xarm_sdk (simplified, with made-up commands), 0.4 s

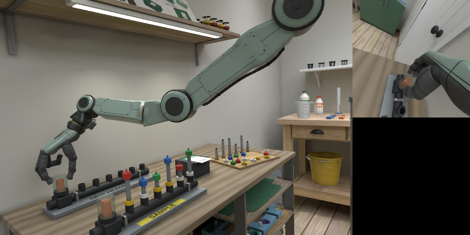R 822 153 120, 1 0 -100, 64 77 0, 43, tips 19 24 149, 31 86 150, 8 86 150, -13 48 80. Base. Camera 102 762 378, 40 -91 -10, -92 -40 -6
arm.set_servo_cartesian([821.9, 153.4, 119.6, 179.7, 0.3, 140.2])
arm.set_gripper_position(321)
arm.move_thumb(19.0, 23.7, 148.5)
arm.move_index(30.6, 86.3, 149.9)
arm.move_middle(8.1, 86.3, 149.9)
arm.move_ring(-13.3, 48.2, 79.7)
base.move(0.0, 0.0, 0.0)

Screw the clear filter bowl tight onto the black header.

arm.set_servo_cartesian([822.4, 154.2, 119.6, 180.2, 0.1, 130.7])
arm.set_gripper_position(283)
arm.move_thumb(19.5, 25.5, 148.0)
arm.move_index(31.1, 82.4, 150.0)
arm.move_middle(8.1, 79.8, 150.0)
arm.move_ring(-13.3, 48.2, 79.8)
base.move(0.1, 0.0, 0.0)
